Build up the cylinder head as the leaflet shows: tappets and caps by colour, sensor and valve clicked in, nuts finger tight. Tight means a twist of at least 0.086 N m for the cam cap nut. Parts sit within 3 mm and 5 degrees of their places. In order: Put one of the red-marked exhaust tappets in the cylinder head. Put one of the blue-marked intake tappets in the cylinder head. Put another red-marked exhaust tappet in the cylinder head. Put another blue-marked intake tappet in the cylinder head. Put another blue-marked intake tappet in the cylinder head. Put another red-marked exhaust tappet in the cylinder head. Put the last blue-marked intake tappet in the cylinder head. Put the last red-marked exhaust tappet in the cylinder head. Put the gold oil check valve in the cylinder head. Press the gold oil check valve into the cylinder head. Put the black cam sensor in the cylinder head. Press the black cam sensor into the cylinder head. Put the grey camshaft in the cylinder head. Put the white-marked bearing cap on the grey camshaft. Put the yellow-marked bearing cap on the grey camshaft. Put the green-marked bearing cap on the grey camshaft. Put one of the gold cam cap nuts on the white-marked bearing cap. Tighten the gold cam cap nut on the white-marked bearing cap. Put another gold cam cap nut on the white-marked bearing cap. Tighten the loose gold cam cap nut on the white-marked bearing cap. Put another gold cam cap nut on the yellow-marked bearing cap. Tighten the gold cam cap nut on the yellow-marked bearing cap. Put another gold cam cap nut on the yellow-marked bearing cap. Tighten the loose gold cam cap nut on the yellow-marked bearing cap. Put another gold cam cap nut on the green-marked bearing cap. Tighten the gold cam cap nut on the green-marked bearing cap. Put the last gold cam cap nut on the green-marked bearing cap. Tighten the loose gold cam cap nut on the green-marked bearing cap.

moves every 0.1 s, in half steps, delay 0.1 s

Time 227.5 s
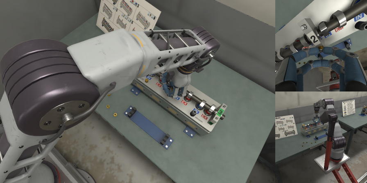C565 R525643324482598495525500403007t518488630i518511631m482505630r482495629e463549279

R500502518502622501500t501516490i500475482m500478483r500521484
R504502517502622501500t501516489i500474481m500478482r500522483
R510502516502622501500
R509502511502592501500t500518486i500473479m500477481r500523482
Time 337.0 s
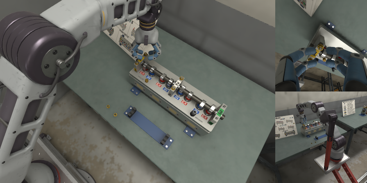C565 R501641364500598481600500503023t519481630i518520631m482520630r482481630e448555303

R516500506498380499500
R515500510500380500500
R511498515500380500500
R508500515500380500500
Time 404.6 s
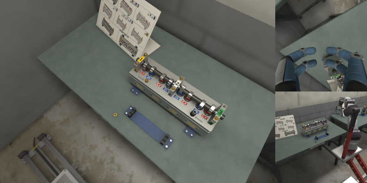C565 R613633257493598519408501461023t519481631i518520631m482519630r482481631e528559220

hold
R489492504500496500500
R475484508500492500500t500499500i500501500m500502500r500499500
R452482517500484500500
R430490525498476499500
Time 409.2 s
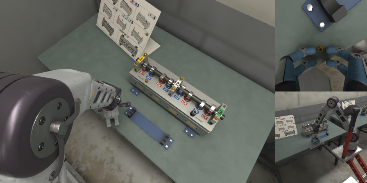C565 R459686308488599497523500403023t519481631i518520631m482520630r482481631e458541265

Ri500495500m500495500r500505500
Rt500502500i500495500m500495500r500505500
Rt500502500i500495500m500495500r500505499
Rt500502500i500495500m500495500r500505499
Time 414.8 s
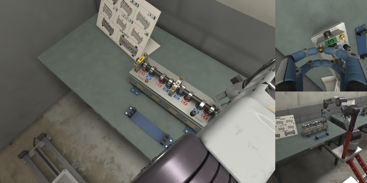C565 R575639309495599511410500457011t518486631i518513631m482507630r482494630e508551246

R500508500
R500506500
R500506500
R500506500
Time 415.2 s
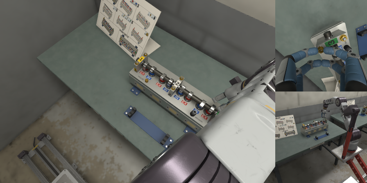C565 R575641309495599511410500457011t518486631i518513631m482507630r482494630e508551246

R500508500
R500506500
R500504500
R500502500
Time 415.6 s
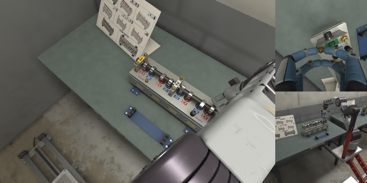C565 R575642309495599511410500457011t518486631i518513631m482507630r482494630e509552246

hold
Ri500494497m500497498r500503498
Rt501504498m500496498r500504498
R502502501500508500500t501506497i500490495m500493496r500507496
R506502502500546500500t500512493i500482489m500484490r500515490
R513502503500590500500t500519487i500472479m500476480r500524480
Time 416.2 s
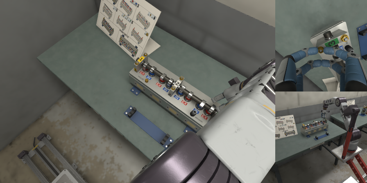C565 R576642309496599511407500462011t519486631i518513630m482506630r482494630e509552246

R517502501500612500500t500523482i500467471m500471472r500529472
R518502497500616500500
R516502493502616501500t500524481i500466470m500471473r500529473
R515502492502616501500
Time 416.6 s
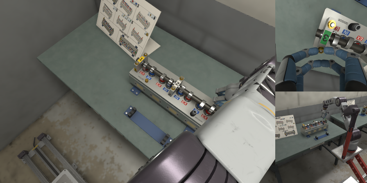C565 R579642309505599511408500540010t518487631i518514631m482505629r482495629e507551246

R513502487500616500500
R510502485500616500500
R506502484500616500500
R504502483500616500500
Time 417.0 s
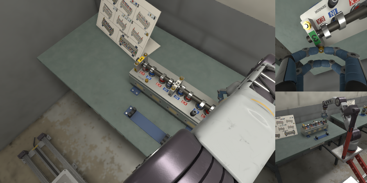C565 R582642306511599504469500595010t519488631i518514631m482505629r482495629e507551247

R500502482500616500500
R496502483500616500500
R492502485500616500500
R490502487500616500500
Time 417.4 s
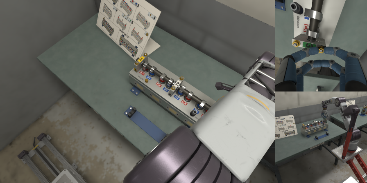C565 R581642302510599494550500586010t519488631i518514631m482505629r482495629e507552248

R486502489500616500500
R486502491500616500500
R484502494500616500500
R484502497500616500500
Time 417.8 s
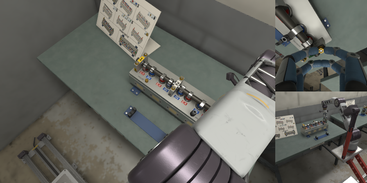C565 R578642300502599489598500520010t519487631i518514631m482505629r482495629e508554249

R483502502500616500500
R483502504500616500500
R486502507500616500500
R488502511502616501500
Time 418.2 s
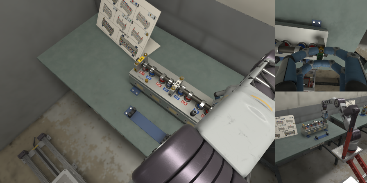C565 R575643301493599491580500440010t518487631i518514631m482505629r482495629e509555249

R491502514502616501500
R494502513500618503500
R497502516499618502500
R500502516500616500500
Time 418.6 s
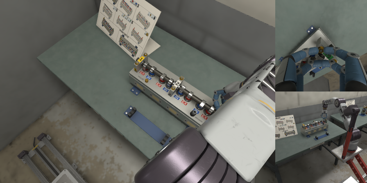C565 R573643305488599499508500400010t518487631i518514631m482505629r482495629e510555248

R506502515500616500500
R507502514502608501500t500519487i500471479m500476481r500524481
R506502508502570501500t500507496i500489494m500490495r500509495
Rt500499500i500499500m500499500r500501500
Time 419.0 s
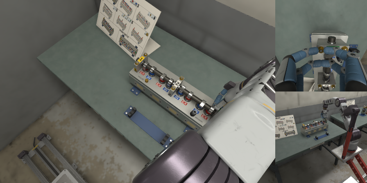C565 R574643308491599508435500424010t518487631i518513631m482505629r482495629e509553247

R500502500500504500500i500501500m500501500r500499500
R500502500500500500500
Rt500499500i500502500m500500499r500500499
Rt500497500i500504500m500502499r500498499
Rt500494499i500507500m500508500r500492500
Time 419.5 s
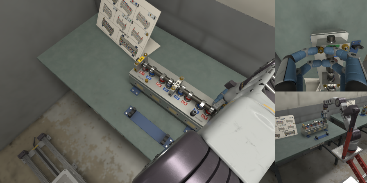C565 R574643308491599508431500428012t518486631i518514631m482507630r482493630e509553247

Rt500494500i500508500m500511501r500488501
Rt500497499i500505499
Ri500501500m500506501
Rt500501500i500498499
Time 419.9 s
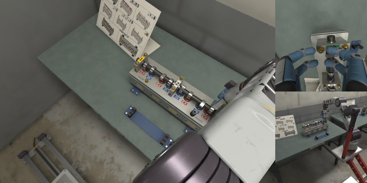C565 R574643308491599508431500428026t518480631i518522631m482517630r482483630e509553247

hold
Ri500498500
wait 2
R494496495500450500500
R492492488500402500500
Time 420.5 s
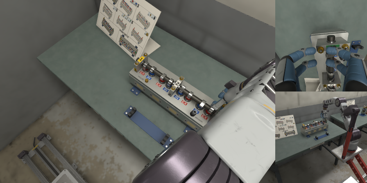C565 R574643308491599508431500427023t518481631i518520631m482519631r482481630e509553247

R493492484500382503500
R497494482500380503500
R501496483499380502500
R504494483499380502500
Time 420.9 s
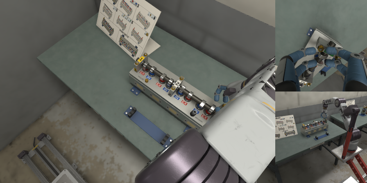C565 R573641305487599500502500400023t518481631i518519631m482519631r482481630e510555248

R508496484499378502500
R511498486499378502500
R513500490499380502500
R516500493497380500500
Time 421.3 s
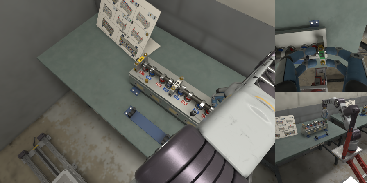C565 R574640301491599489579500438023t518481631i518519631m482519631r482481630e510556250

R518500497497380500500
R517500501498380499500
R517500504498380499500
R515498507498380499500
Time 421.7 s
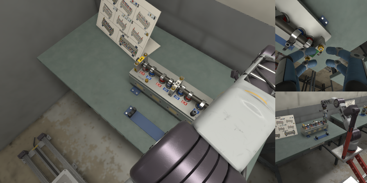C565 R578641300503599485598500521023t518481631i518519631m482519631r482481630e508555250

R514502511498380499500
R513498513498380499500
R508498515500382497500
R504500517500384497500
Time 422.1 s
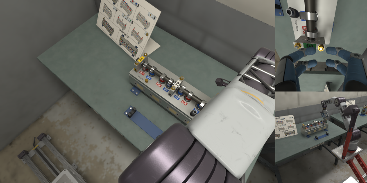C565 R582640303514599492547500588023t518481631i518519631m482519631r482481630e505551249

R500500516500386497500
R497506516500388497500i500499500m500499500
R493504515501390498500t500504500i500496500m500496500r500504500
R490504515501390498500t500505500i500495500m500495500r500505500
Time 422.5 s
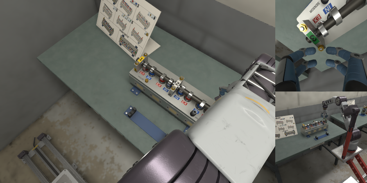C565 R582641306517598506466500594022t518481631i518519631m482519631r482481630e504547246

R490504512501392498500i500495500m500495500r500505500
R488504508501394498500t500503500i500495500m500495500r500505500
R488504505501406498500t500503500i500495500m500495500r500505500
R492502504502444501500t500503500i500495500m500495500r500505500
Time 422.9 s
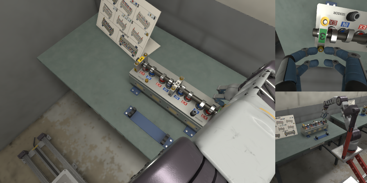C565 R579642309508598517409500542012t518486631i518514631m482514631r482486630e505547244

Rt500499500i500500499m500495500r500505500
R500502500500498500500i500501499m500495500r500505500
Rm500495499r500505500
Rt500507496i500489495m500491494r500508495
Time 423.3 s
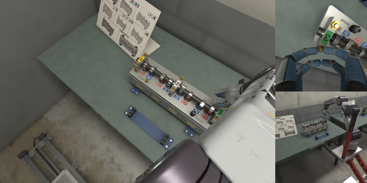C565 R578642310504598519402500519011t518486631i518513631m482508631r482492631e507548243

R503500500500514500500t500516490i500477485m500480484r500519484
R508500496500552500500t500521486i500471478m500474477r500526477
R512502495500588500500i500471477
R512502492500604500500t500520486i500469476m500474478r500526478
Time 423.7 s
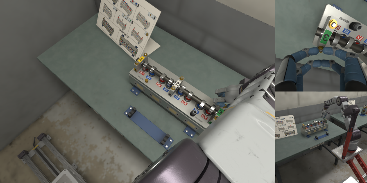C565 R579642310507598519406500534007t518488630i518512630m482505629r482495629e506548244

R512502489500608500500t500520485i500468474m500473477r500526477
R509502486500608500500t500521484i500468473r500527477
R507502485500608500500
R503502484500608500500t501522483i500467471m500472475r500528475
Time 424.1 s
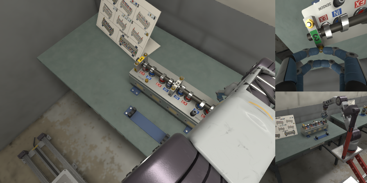C565 R582642307517598509456500590007t517488630i518512631m482505629r482495629e504547245

R501502483500612500500
R498502483500614500500t501522482i500466469m500471473r500529473
R494504485500612500500
R490504487500612500500
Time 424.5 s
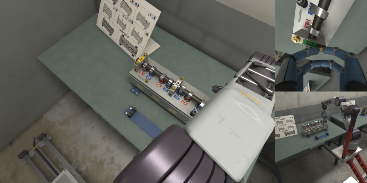C565 R582642303518598493535500594007t518489631i518512631m482505629r482495629e504550248

R487504487498614499500
R485504490499614502500
R485504493499612502500
R484504497499612502500
